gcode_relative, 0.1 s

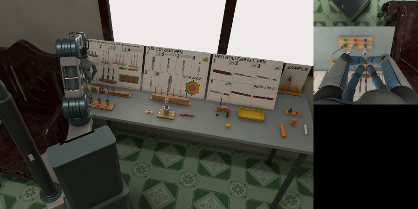R 570 -216 186, 0 0 -100, 100 4 0, 16, tips 0 -18 157, 17 0 157, 0 17 158, -18 0 158. Base. Camera -788 61 1181, 64 -36 -68, -49 -87 -1

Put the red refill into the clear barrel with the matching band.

G91 G1 X16.1 Y-13.7 Z-4.6
M100 (ring) 1.4 0.0 0.1
